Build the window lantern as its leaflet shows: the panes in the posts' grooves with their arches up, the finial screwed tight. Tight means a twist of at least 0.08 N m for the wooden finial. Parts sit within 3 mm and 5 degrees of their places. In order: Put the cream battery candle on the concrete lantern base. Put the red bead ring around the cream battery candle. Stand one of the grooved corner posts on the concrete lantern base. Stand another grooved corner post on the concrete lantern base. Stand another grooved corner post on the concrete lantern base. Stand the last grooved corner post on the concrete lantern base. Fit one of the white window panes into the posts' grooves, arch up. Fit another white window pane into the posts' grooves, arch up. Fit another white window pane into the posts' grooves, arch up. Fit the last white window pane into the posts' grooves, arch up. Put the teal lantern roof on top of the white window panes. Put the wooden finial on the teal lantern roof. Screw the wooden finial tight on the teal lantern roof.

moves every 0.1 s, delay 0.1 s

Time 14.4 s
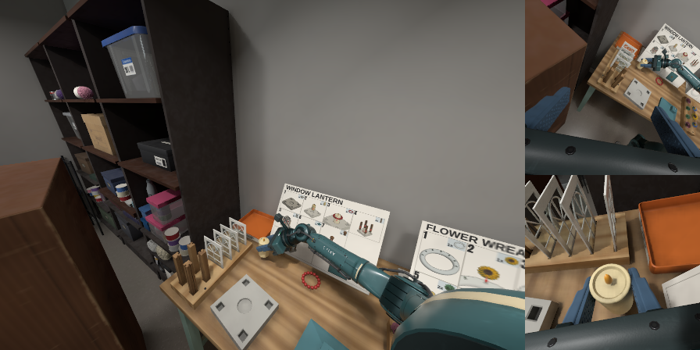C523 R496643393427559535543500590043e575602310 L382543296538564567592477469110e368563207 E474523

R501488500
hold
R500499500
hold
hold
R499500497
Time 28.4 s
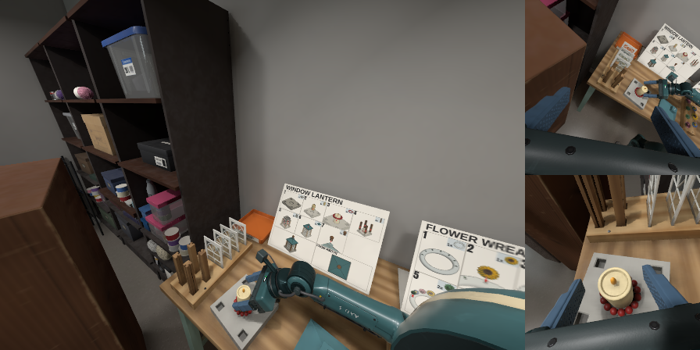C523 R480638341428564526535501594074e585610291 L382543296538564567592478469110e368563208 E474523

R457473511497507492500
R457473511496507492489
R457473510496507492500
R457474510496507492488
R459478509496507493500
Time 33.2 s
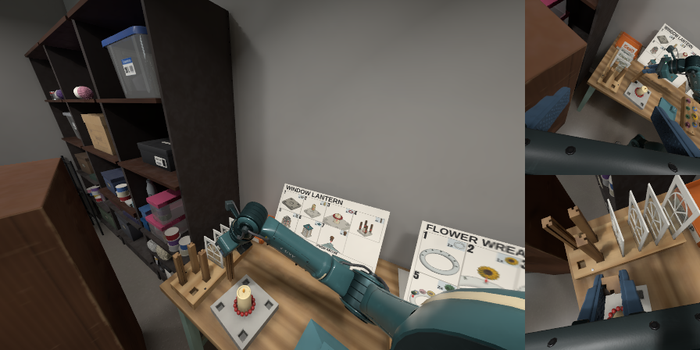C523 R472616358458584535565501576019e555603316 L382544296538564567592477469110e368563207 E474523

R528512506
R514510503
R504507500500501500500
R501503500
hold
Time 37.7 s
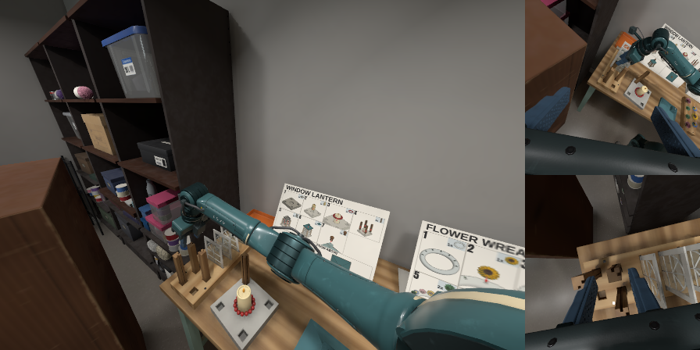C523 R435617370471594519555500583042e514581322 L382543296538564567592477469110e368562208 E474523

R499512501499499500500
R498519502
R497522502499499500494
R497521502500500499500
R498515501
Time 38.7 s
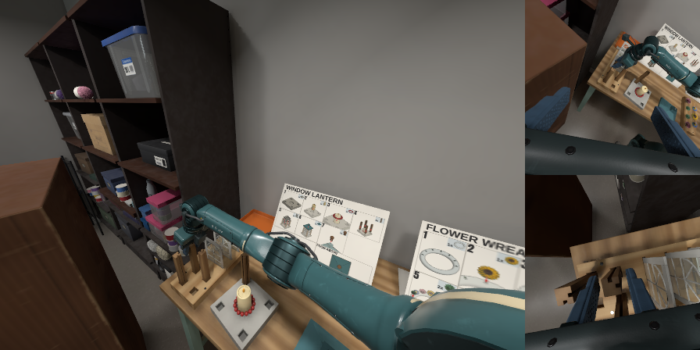C523 R433629371472594518555500584036e511582320 L382543296538564567592477469110e368562208 E474523

hold
hold
hold
hold
R500499500
R500494500
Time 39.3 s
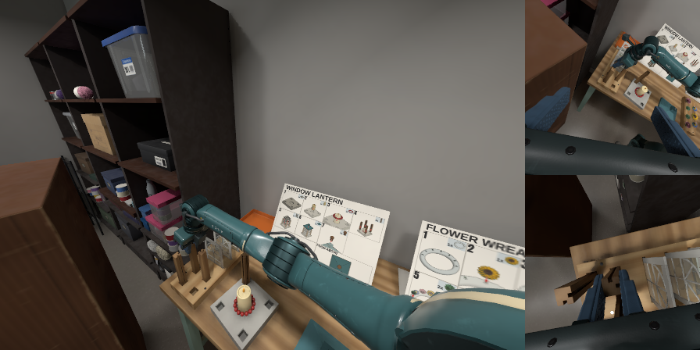C523 R434629371472594518555500584019e511582320 L382543296538564567592477469110e368562208 E474523

R500488500
R500479500
R500473500
R500474500
R500483500
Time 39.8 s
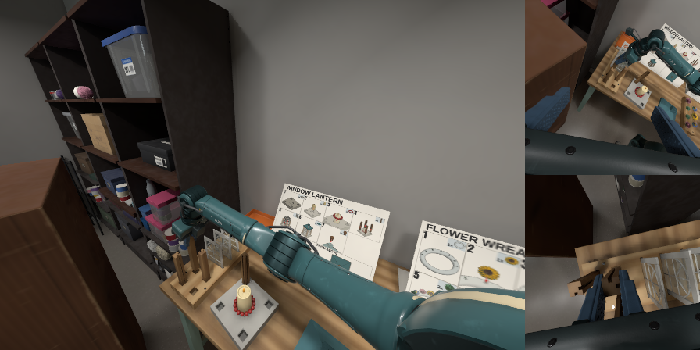C523 R433621371472594518554500584019e512579321 L382543296538564567592477469110e368562208 E474523

R500492500
hold
hold
R500493499500499501500
R500485499500498501500
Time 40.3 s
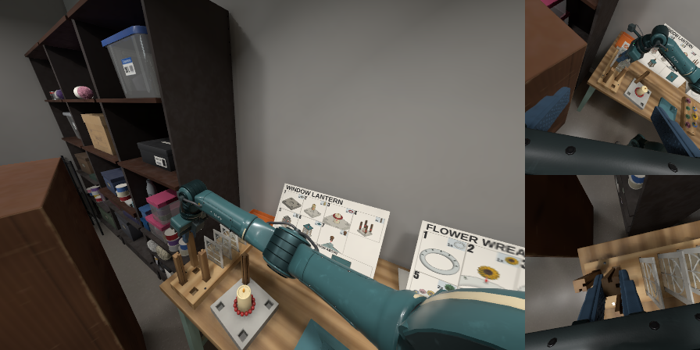C523 R434616371472594518554500584019e512577322 L382543296538564567592477469110e368562208 E474523

R501472500500497500500e498489503
R502461499500495500500e496485504
R503452498500494500500
R505449496500492500500
R513451493500489499500
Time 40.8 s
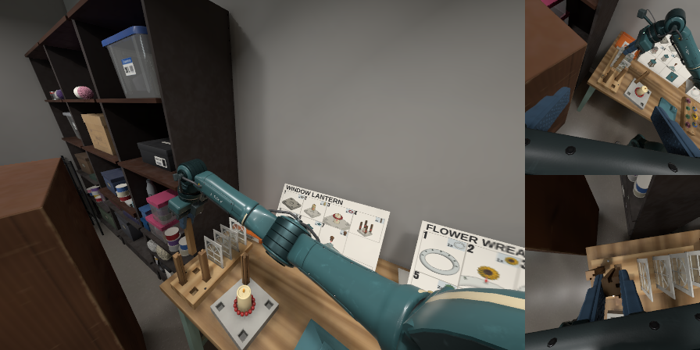C523 R435598371470594516548500588019e511572324 L382544296538564567592477469110e368563207 E474523

R522457489500486500500
R532470486499483500500
R538483484499482500500e536504514
R541494482500481500500e547504515
R543499481500481500500e553500514
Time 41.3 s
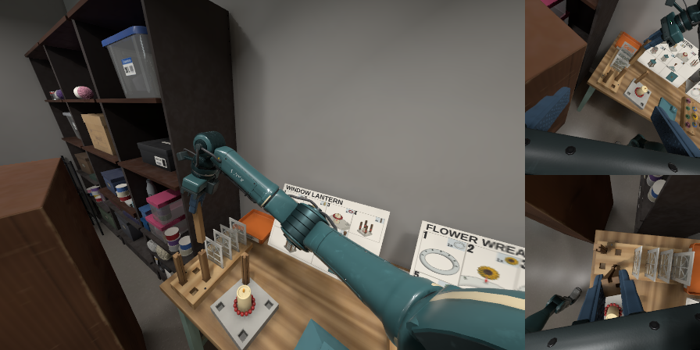C523 R449581364466594507521500598019e522568330 L382543296538564567592477469110e368563207 E474523

R543501480499481499500e556494511
R543502480499481499500e555490508
R543501480499481500500e553489504
R544502480499481500500e548495499
R542506480499481500500
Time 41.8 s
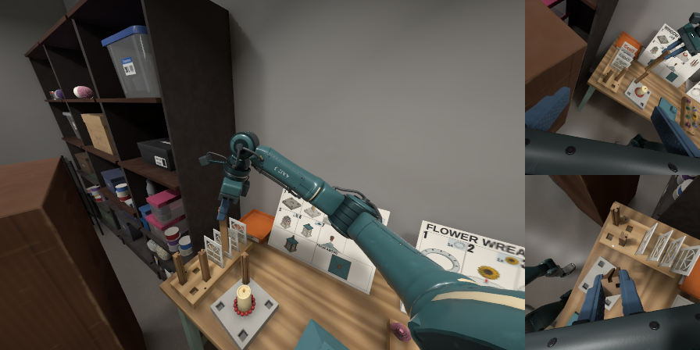C523 R471580354466594496487499599019e550565335 L382543296538564567592477469110e368562208 E474523

R540511481499481499500
R537520483499481499500
R533528486499481500500
R528538488499481500500
R524545489500482500500
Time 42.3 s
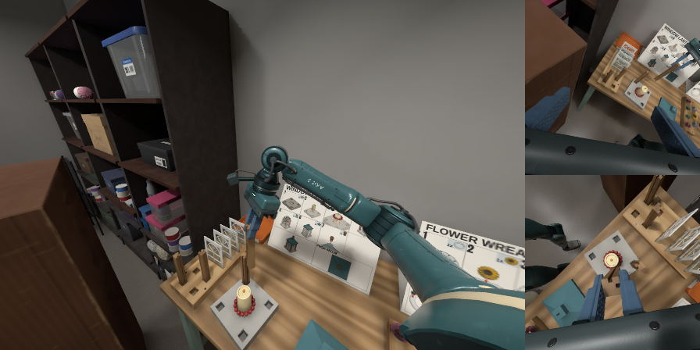C523 R489588346469594485458500591019e570569331 L382544296538564567592477469110e368563207 E474523

R522549490500483499500
R520550491500484499500
R517547493500485500500
R515541494500487500500
R510529496500491500500
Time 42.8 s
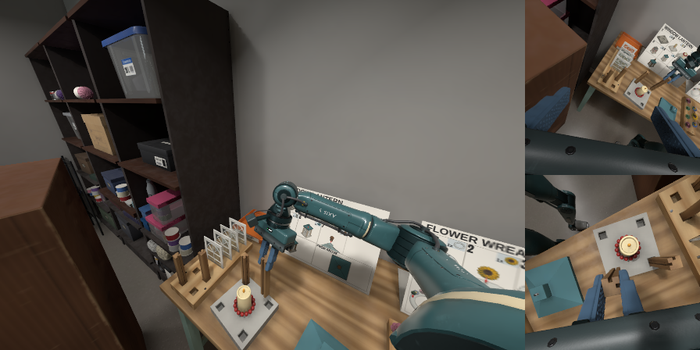C523 R501615340475594476431500572019e581577324 L382544296538564567592477469110e368563207 E474523

R505518498
R502510499
hold
R500501500
hold
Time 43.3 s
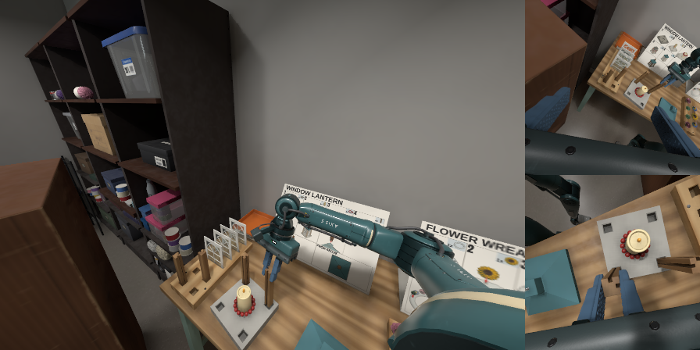C523 R503622339476594474427500568019e583580321 L382544296538564567592477469110e368563207 E474523

hold
R500503500
R500506501501500499500
R500508501
R499507500
R500508500
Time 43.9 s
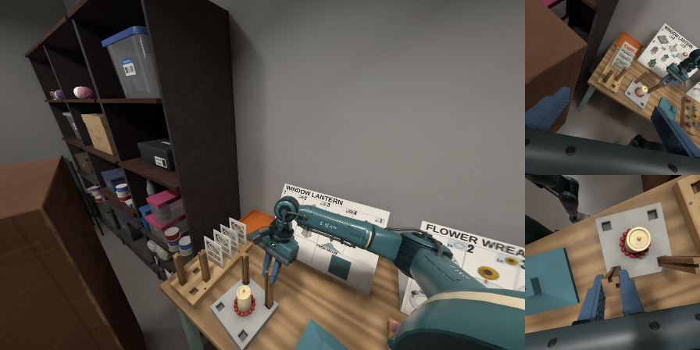C523 R503624340477594475427500568019e583580321 L382544296538564567592477469110e368563207 E474523

R500509500
R500509500
R500508500
R500505500
hold
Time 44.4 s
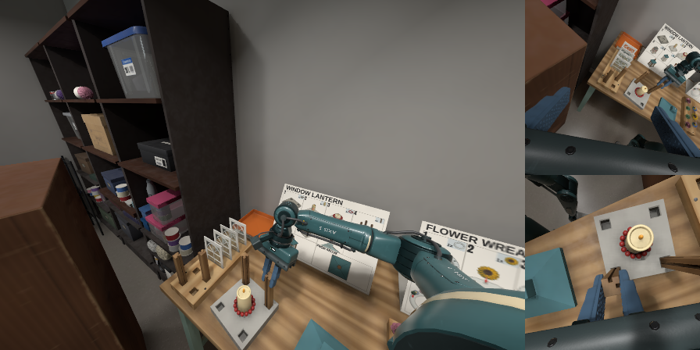C523 R503629340477594475427500568019e583582321 L382544296538564567592477469110e368563207 E474523

hold
R500500500500500500523
hold
hold
hold
hold
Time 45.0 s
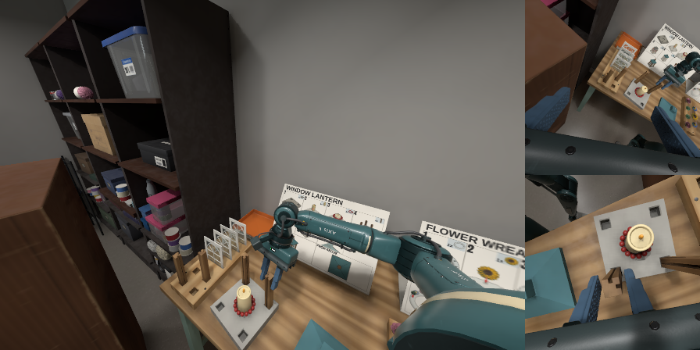C523 R503629340477594475427500568032e583582321 L382544296538564567592477469110e368563207 E474523

hold
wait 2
R501494502 L503504504500500500496
R503488503 L506510509501501501485
R504481505498504503500 L512520517501502501500
R504477507495508505500 L517528523502503502485
